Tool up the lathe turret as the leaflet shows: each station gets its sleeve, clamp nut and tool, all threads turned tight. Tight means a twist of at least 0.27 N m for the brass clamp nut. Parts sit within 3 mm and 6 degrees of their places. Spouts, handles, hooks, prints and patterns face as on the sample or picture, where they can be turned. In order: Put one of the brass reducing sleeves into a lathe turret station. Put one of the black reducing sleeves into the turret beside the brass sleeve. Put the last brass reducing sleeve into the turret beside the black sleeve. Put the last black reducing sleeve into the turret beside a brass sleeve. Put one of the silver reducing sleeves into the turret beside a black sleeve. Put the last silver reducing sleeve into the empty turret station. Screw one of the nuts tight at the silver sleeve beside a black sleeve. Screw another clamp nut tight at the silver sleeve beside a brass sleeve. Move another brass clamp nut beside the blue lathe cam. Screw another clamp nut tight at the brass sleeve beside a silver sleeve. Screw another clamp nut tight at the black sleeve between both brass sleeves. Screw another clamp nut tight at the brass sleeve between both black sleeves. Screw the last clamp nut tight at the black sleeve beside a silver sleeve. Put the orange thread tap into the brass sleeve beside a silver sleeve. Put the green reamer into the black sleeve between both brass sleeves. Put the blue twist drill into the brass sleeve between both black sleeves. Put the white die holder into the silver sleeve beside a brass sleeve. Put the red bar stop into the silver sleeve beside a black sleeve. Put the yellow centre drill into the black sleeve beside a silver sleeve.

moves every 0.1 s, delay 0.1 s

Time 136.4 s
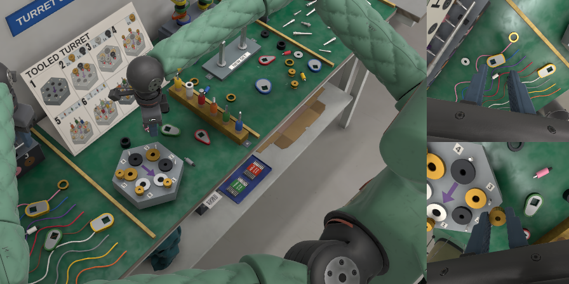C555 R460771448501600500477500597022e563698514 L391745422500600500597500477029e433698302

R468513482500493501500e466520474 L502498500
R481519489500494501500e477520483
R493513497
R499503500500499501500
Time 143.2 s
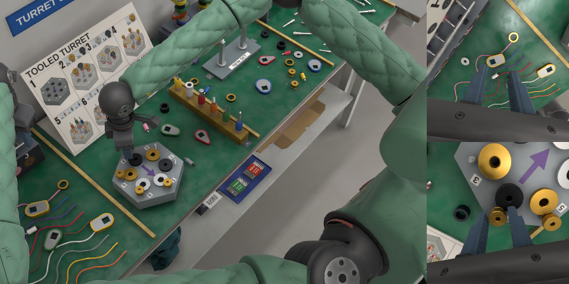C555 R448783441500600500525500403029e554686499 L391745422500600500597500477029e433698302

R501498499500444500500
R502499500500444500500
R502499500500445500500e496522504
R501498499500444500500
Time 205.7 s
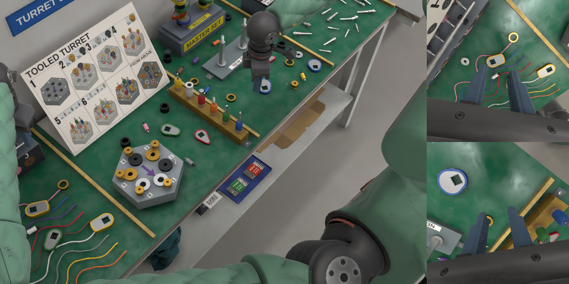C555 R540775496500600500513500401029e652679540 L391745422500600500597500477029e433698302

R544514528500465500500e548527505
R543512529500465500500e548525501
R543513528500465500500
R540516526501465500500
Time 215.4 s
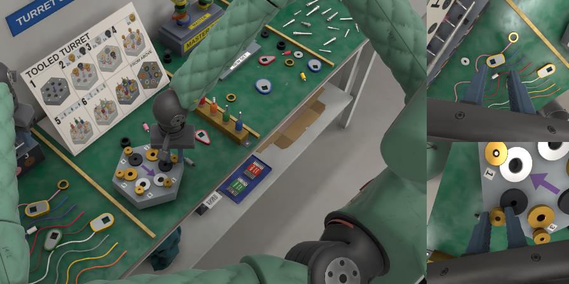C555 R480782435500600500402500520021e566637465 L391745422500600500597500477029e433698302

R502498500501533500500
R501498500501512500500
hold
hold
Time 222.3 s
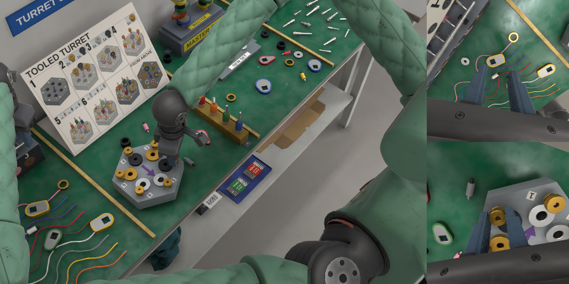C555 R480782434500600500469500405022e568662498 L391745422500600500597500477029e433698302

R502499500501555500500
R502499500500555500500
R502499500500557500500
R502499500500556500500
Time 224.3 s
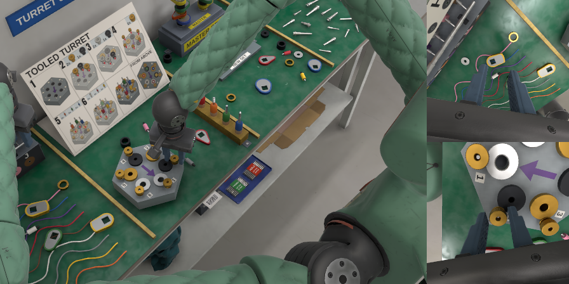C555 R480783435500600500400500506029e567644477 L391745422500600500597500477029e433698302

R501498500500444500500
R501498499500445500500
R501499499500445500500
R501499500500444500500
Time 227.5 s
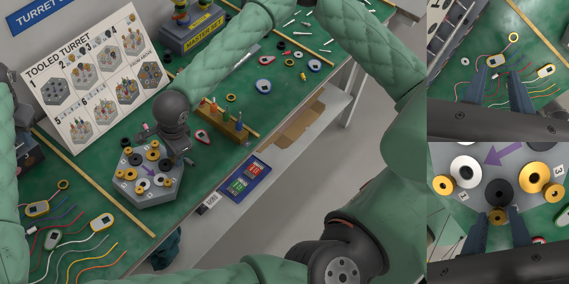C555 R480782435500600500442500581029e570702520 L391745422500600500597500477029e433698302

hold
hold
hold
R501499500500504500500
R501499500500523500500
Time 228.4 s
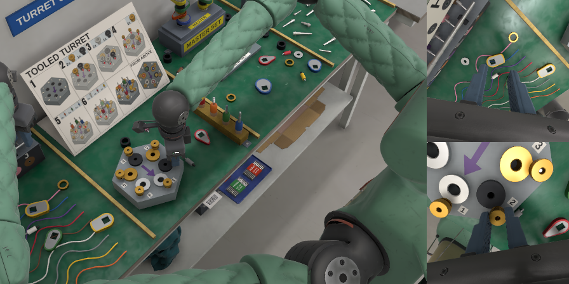C555 R480783434500600500503500600021e570697519 L391745422500600500597500477029e433698302

R501499500500555500500e496490493
R501499501500555500500
R501499501500557500500
R501499501500556500500e496487492
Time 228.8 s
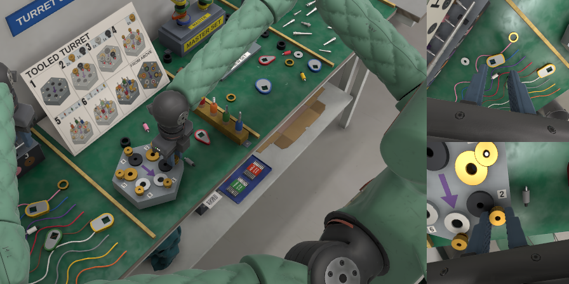C555 R480783434500600500576500566021e570691516 L391745421500600500597500477029e433698302

R501499501501556500500
R501499501501555500500
R501499501501555500500e496486490
R502499501501556500500
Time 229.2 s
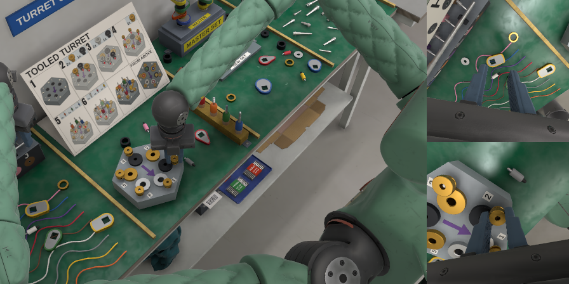C555 R480783434500600499600500498021e569685514 L391745422500600500597500477029e433698302

R502499501501555500500e495483487
R502499501500555500500
R502499501500556500500e494481484
R502499501500555499500
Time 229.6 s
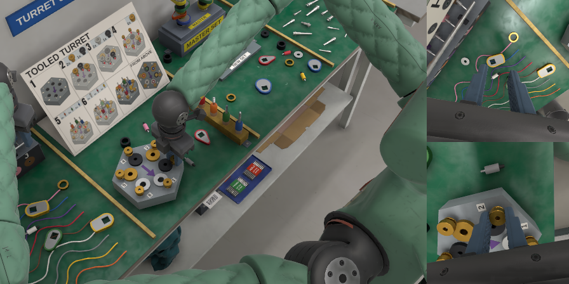C555 R480783434499600500558500419021e569674507 L391745422500600500597500477029e433698302

R502499501500556499500
R502499501501556499500e493480479
R502499500501556499500
R502499500501556500500
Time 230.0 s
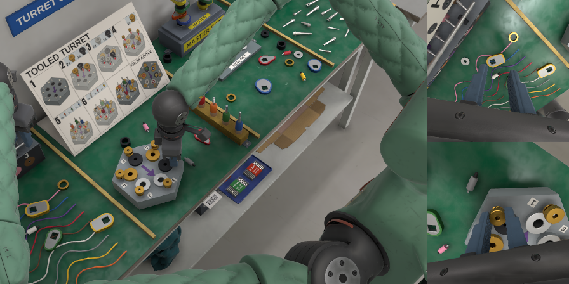C555 R480783434500600500479500402021e568663499 L391745422500600500597500477029e433698302

R502499500500556500500e492478473
R502499500500556500500
R502499500501556500500
R502499500500556499500
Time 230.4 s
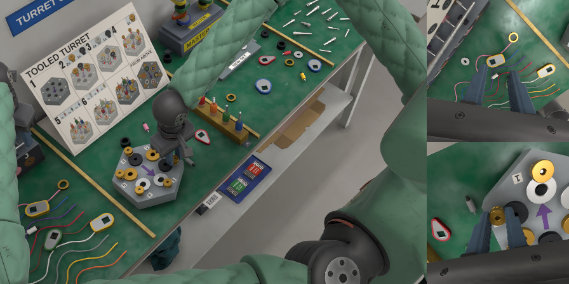C555 R480783435499600500419499441021e568654490 L391745422500600500597500477029e433698302

R502499500500556500500
R502499500500556500500
R502499500500552500500
R501499500501532499500
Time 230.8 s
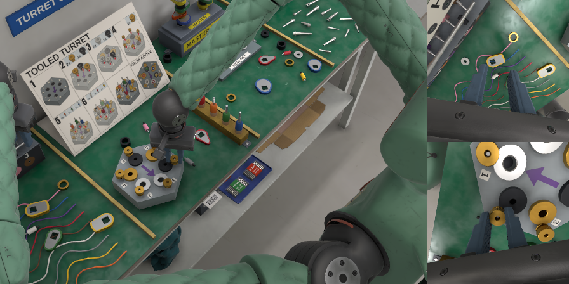C555 R480783435500600499402500521021e566643475 L391745422500600500597500477029e433698302

R501499500501512499500
R501499500500502500500
hold
hold
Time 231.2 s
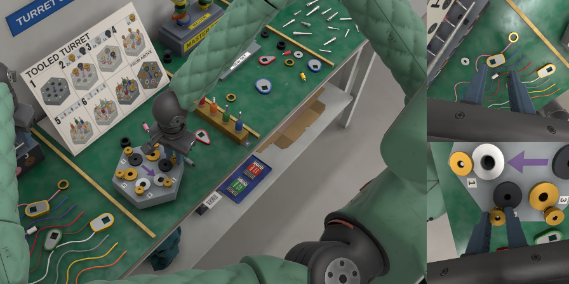C555 R480783435500600500412500548021e566639468 L391745422500600500597500477029e433698302

R501499500500499500510
R501499500500499500508
hold
hold
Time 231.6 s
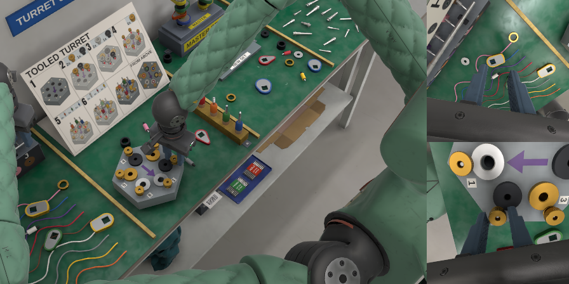C555 R480783435500600500412500548029e566639468 L391745422500600500597500477029e433698302

R501498499500496500500
R502498499500476500500
R502499500500456500500
R501499501500446500500
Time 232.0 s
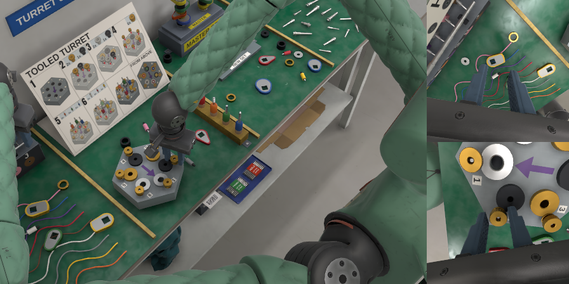C555 R480783434500600500401500517029e566643476 L391745421500600500597500477029e433698302

R501499501500444501500
R501499500500445501500
R501498499500444500500
R501498499500444500500e497534530
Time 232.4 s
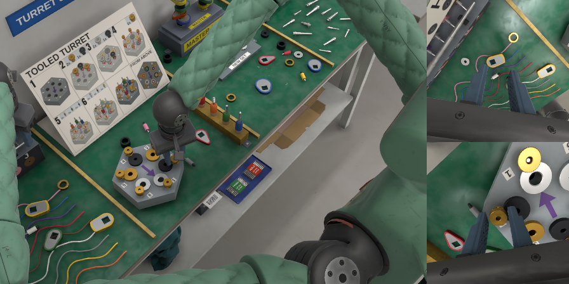C555 R480783435500600500421500438029e568655491 L391745422500600500597500477029e433698302

R501499500500444500500
R502499500500445500500
R502499500500444500500
R501499500500445500500e497531519
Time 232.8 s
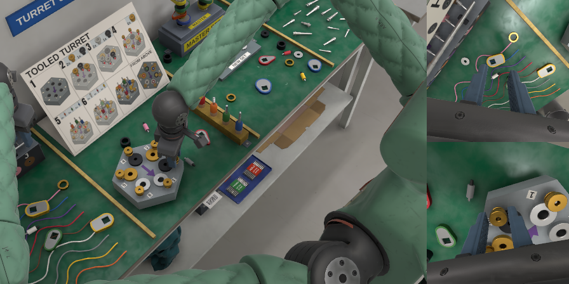C555 R480783435500600500482500402029e568664500 L391745422500600500597500477029e433698302

R501499500500444500500
R501498500500445500500e497529515
R501498499500444500500
R501499499500443500500e497527513
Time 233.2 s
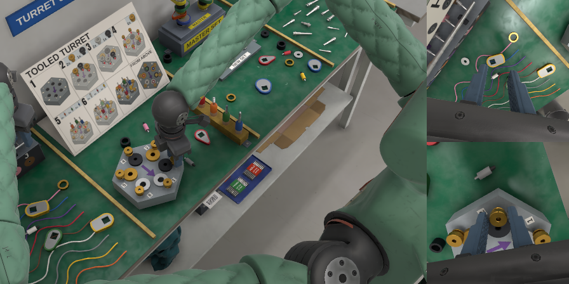C555 R480783435500600500561500421029e569675508 L391745422500600500597500477029e433698302

R501499500500443500500
R501499500500444500500
R501499500500445500500e496525508
R502499500500445500500
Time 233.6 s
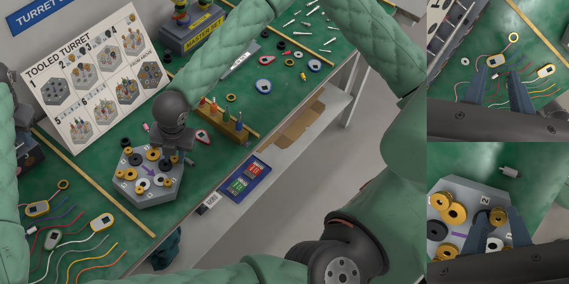C555 R480783435500600500600500492029e569684513 L391745422500600500597500477029e433698302

R502498500500444500500e497521506
R501499500500445500500
R501498500500444500500
R501499499500443500500e496520504
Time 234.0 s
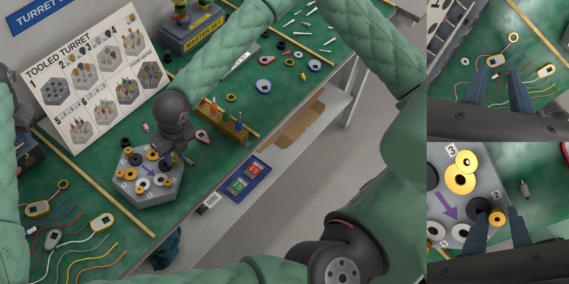C555 R480783435500600500573500568029e570691517 L391745422500600500597500477029e433698302

R501499499500443500500
R501498499500445500500
R502499500500444500500e497517503
R501499500500444500500
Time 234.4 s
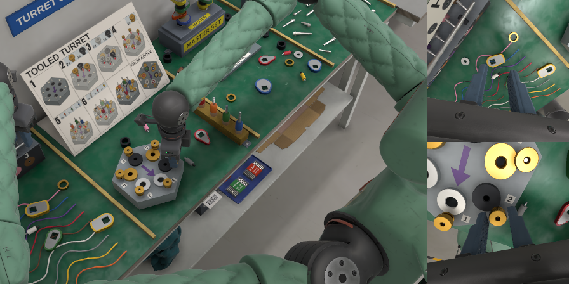C555 R480783434500600500498500600029e570699519 L391745422500600500597500477029e433698302

R501498500501448500500
R501498501500467500500
R501499500500488500500
hold
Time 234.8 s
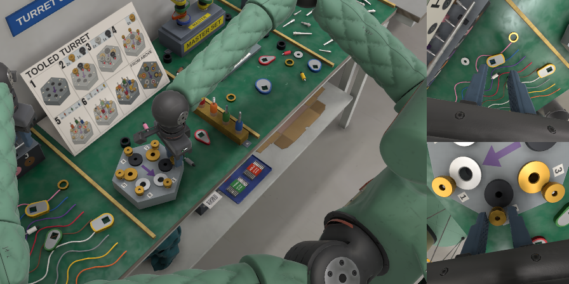C555 R480783435500600500442500581029e570703520 L391745422500600500597500477029e433698302

hold
R502498500500500500471
hold
hold
hold
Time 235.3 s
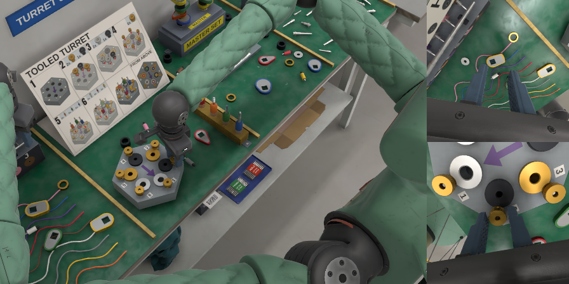C555 R480783435500600500441500581029e570703520 L391745422500600500597500477029e433698302

hold
hold
R501498500500504500500
R501498500500524500500e497497497
R501498500500544501500
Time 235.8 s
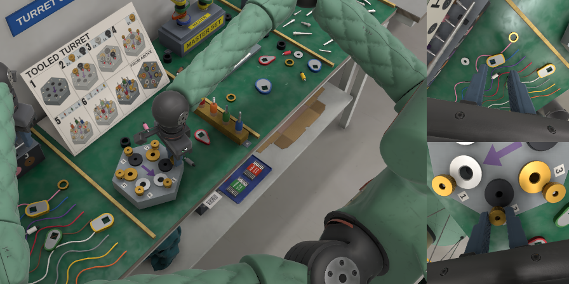C555 R480783435500600500443500582022e570703520 L391745422500600500597500477029e433698302

R501499500500553501500
R501499500500556500500e496491494
R501499500500557500500
R501499500500555500500
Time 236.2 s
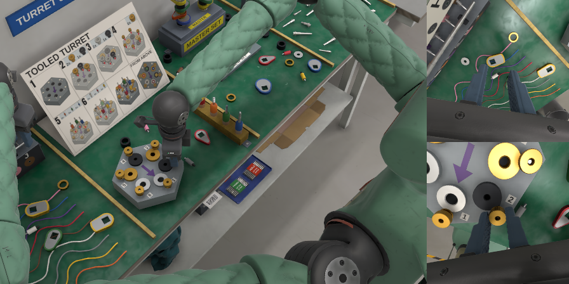C555 R480783434500600500513500599022e570698519 L391745422500600500597500477029e433698302

R501499501500555500500e496489493
R501499501500557500500
R501499501501556500500
R501499501501555500500e496488492
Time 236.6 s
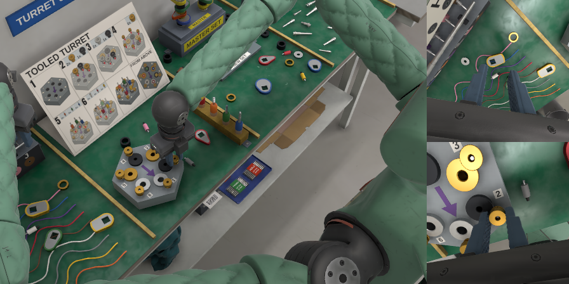C555 R480783434500600500588500548022e569690516 L391745421500600500597500477029e433698302

R501499501501555500500
R501499501501555500500e496485490
R502499501501556500500
R502499501501556500500e495483488
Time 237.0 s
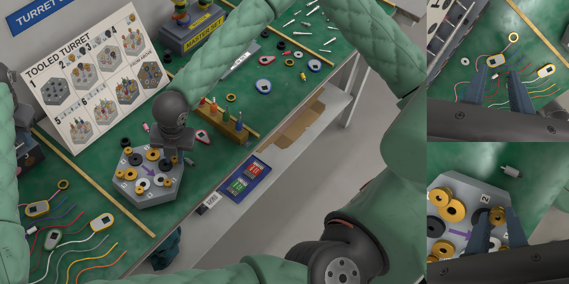C555 R480783434500600500595500468022e569682512 L391745422500600500597500477029e433698302

R502499500500556500500
R501498500500556501500e495483486
R501498500500557500500
R501498500500557500500e494481482
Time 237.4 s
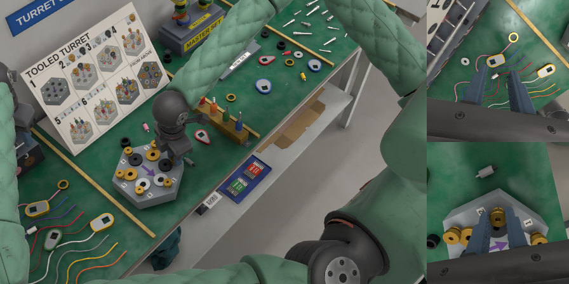C555 R480783435500600500550500414022e569675508 L391745422500600500597500477029e433698302

R501498500500557500500
R501498500501557501500
R501498500501557501500e493478477
R501498500500559500500
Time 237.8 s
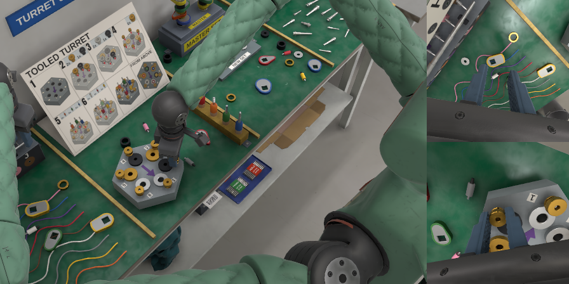C555 R480783434500600500461500408022e568662498 L391745422500600500597500477029e433698302

R501498500500557500500e492478472
R502498501500556500500
R502498500500557500500
R502498501500558500500
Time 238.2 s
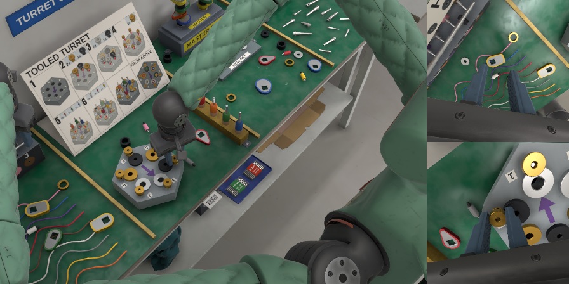C555 R480783434500600500410499457022e567653489 L391745422500600500597500477029e433698302

R502498500501557499500
R502498500500552499500
R501497500500534500500
R502497501500515500500
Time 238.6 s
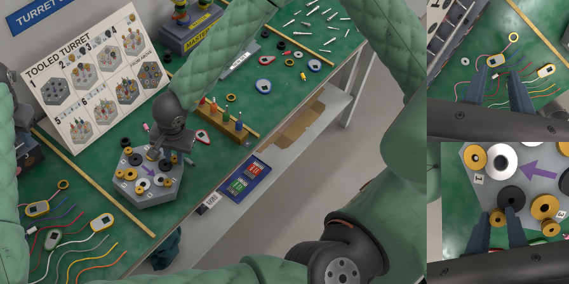C555 R480783434500600500409500542022e566641472 L391745421500600500597500477029e433698302

hold
hold
R502497500500520500500
R502497500500536500500
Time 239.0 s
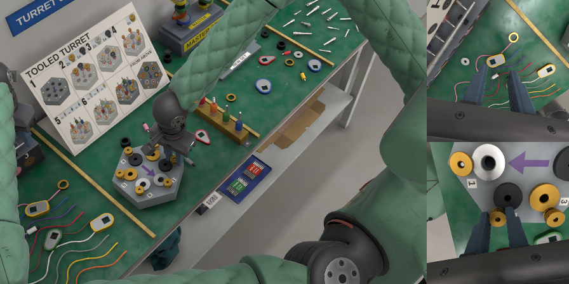C555 R480783434500600500412500547022e566641471 L391745422500600500597500477029e433698302

R501497500501528500500
hold
hold
hold
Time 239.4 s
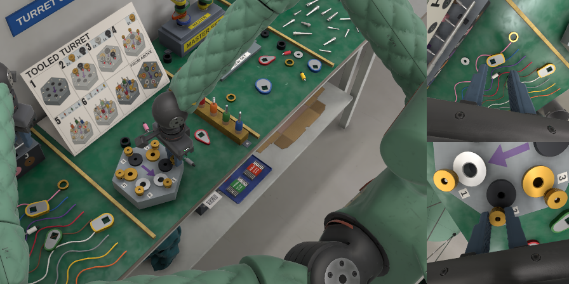C555 R480783435500600501434500575021e565637463 L391745421500600500597500477029e433698302

R501498500500500501510
R501498500500499500508
R501498500500499500500
hold
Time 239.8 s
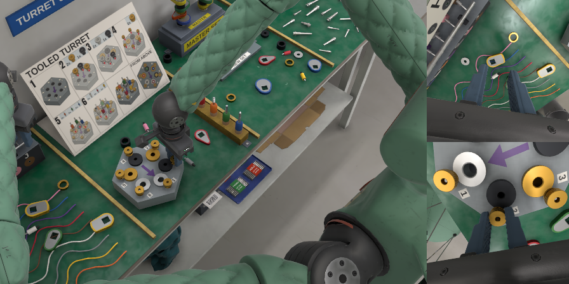C555 R480783435500600500434500575031e565637463 L391745422500600500597500477029e433698302

R501498500500496500500
R501498500500477500500
R502499500500456500500
R502499500500447500500
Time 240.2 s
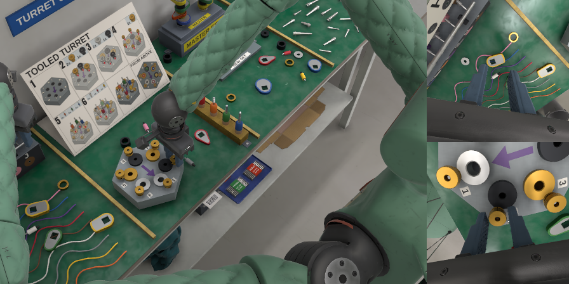C555 R480783434500600500423500564029e565638466 L391745421500600500597500477029e433698302

R501498500500448500500
R501498500500467500500
hold
hold
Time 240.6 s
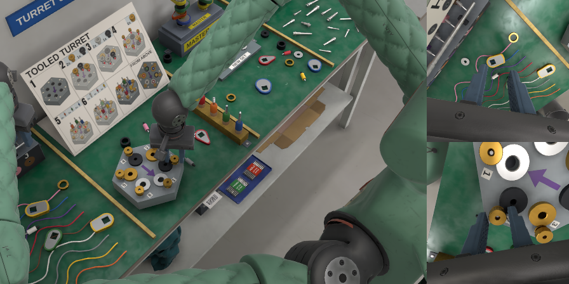C555 R480783435500600500400500503029e567646480 L391745422500600500597500477029e433698302

R501498499500500501500
hold
hold
R501499500500500500471
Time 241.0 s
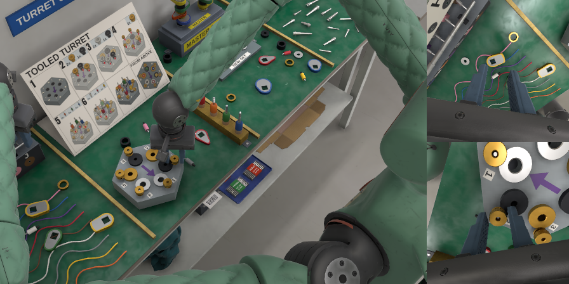C555 R480783434500600500400500501029e567646481 L391745421500600500597500477029e433698302

hold
hold
hold
R502498500500503500500
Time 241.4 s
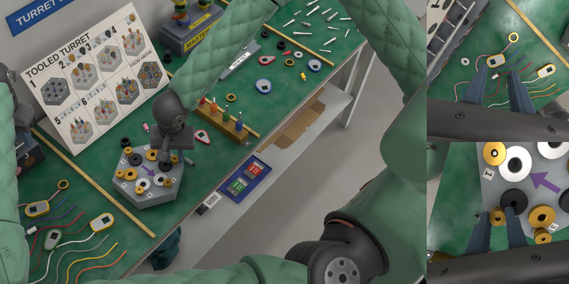C555 R480783435500600500400500501021e567646481 L391745422500600500597500477029e433698302

R502498500500519500500
R502499500500533500500
R501499500500527500500
R501499500500513500500
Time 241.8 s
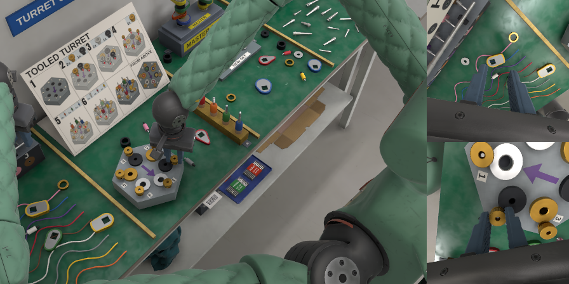C555 R480783435500600500403500524022e566643476 L391745422500600500597500477029e433698302

hold
hold
R502498501500502500510
R502498501500502500507
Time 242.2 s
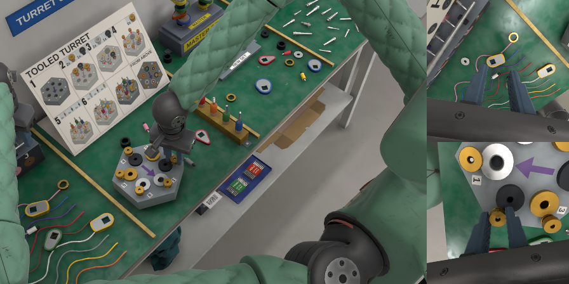C555 R480783434500600500406500534022e566642474 L391745422500600500597500477029e433698302

hold
hold
R501497500
R501486500500497500500
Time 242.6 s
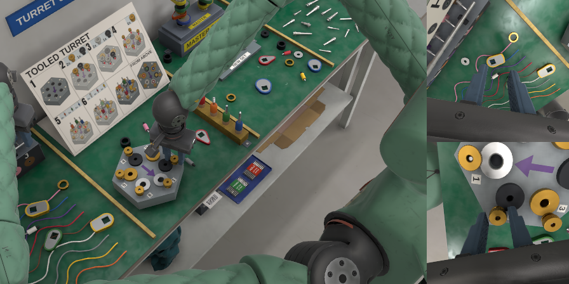C555 R480783435500600500406500535029e566642474 L391745422500600500597500477029e433698302

R503473503500492500500
R510466516500483500500
R518468529500475500500
R523476540500471500500
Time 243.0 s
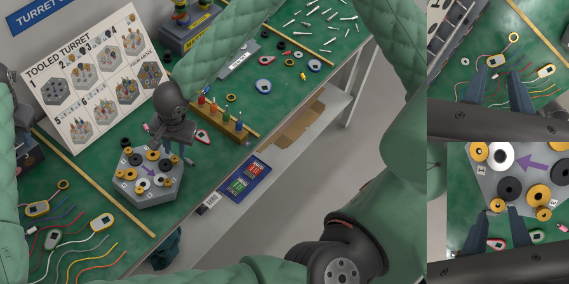C555 R482772439500600500402500518029e577640484 L391745421500600500597500477029e433698302

R525483543500471500500
R525488544500472500500
R526491545500471500500
R526493546500470500500
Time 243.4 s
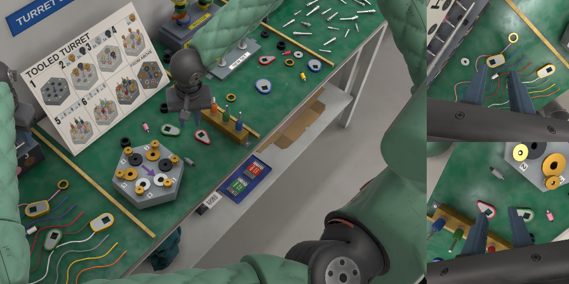C555 R492766455500600500402500480029e590643499 L391745422500600500597500477029e433698302

R526495545500471500500
R526501544501471500500
R524508541501471500500
R516517527500475499500
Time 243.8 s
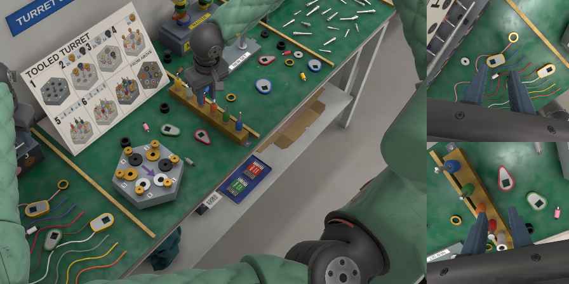C555 R504765477499600500423500436029e611654520 L391745422500600500597500477029e433698302

R508521514500480499500e497524515
R503514503500489500500
R502504500
R502499500501499500500
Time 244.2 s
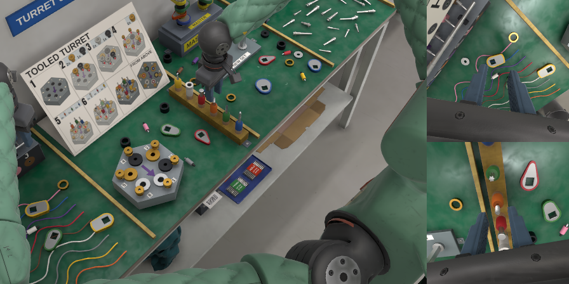C555 R506773483500600500441500419029e612659524 L391746422500600500597500477029e433698302

hold
R501500500
R501506500
R501513500
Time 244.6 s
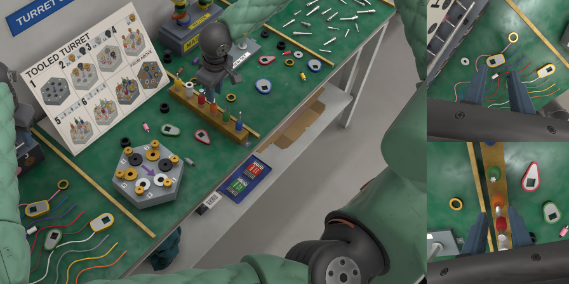C555 R507773483500600500442501419029e612659524 L391745422500600500597500477029e433698302

R501517500
R502516500
R502516500
R502516500
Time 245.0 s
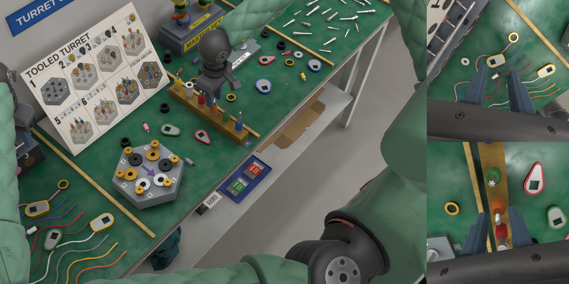C555 R507780483500600500442501419029e609662525 L391745422500600500597500477029e433698302

R501515500
R501512499e489509501
R501506499e491507501
R501501500e494506501
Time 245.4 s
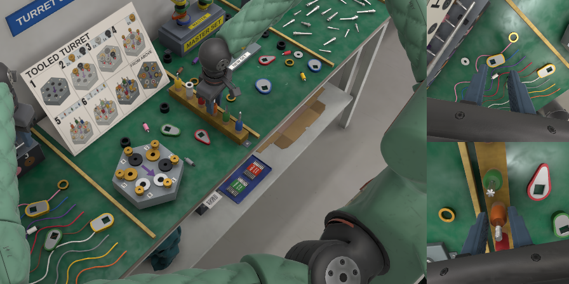C555 R507787483500600500442501419029e606665525 L391745422500600500597500477029e433698302

Re495505501
hold
R501499500500500501471
hold
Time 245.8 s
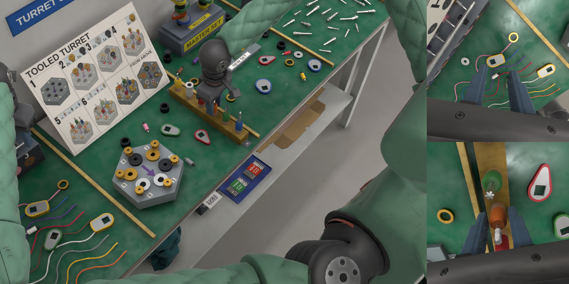C555 R507787483500600500442500419029e606665525 L391745422500600500597500477029e433698302

hold
hold
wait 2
R501497500
R501490500
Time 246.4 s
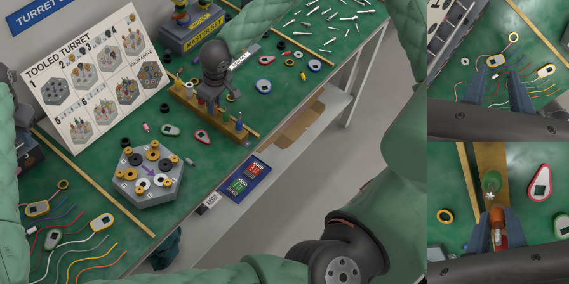C555 R507787483500600500442500419020e606665525 L391745422500600500597500477029e433698302

R501482500
R502476500500499500500
R501471498500497500500
R494466492500493500500
